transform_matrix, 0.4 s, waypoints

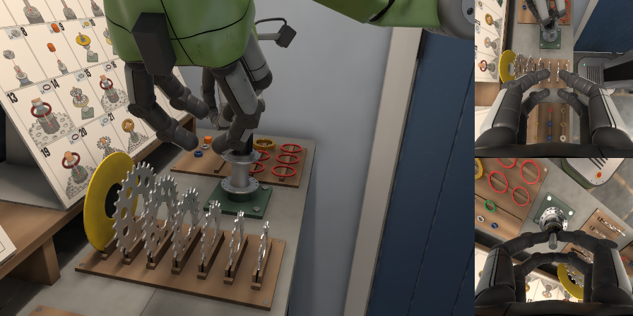R 530 -62 118, 0 0 -100, -55 83 0, 9, tips 18 -13 130, 18 12 131, -18 6 129, -18 -5 129. L 498 129 190, 0 -53 -85, -100 0 0, 12, tips 18 14 147, 18 -14 146, -18 -14 146, -18 14 146. Base. Camera 397 434 300, 22 -89 -41, -97 -24 2
right matrix: -0.833 -0.553 -0.004 0.530 -0.553 0.833 -0.003 -0.062 0.005 0.000 -1.000 0.118; gripper: 0.009; thumb: 0.018 -0.013 0.130; index: 0.018 0.012 0.131; middle: -0.018 0.006 0.129; ring: -0.018 -0.005 0.129
left matrix: 0.002 -1.000 0.004 0.498 -0.846 -0.004 -0.533 0.129 0.533 -0.002 -0.846 0.190; gripper: 0.012; thumb: 0.018 0.014 0.147; index: 0.018 -0.014 0.146; middle: -0.018 -0.014 0.146; ring: -0.018 0.014 0.146
base: 0.000 0.000 0.000

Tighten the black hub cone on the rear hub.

right matrix: -0.942 0.335 -0.003 0.532 0.335 0.942 -0.003 -0.078 0.002 -0.004 -1.000 0.116; gripper: 0.000; thumb: 0.018 0.000 0.123; index: 0.018 -0.008 0.118; middle: -0.018 -0.011 0.117; ring: -0.018 0.013 0.117
left matrix: 0.002 -1.000 0.004 0.498 -0.846 -0.004 -0.533 0.129 0.533 -0.002 -0.846 0.189; thumb: 0.018 0.014 0.146
base: 0.000 0.001 -0.001
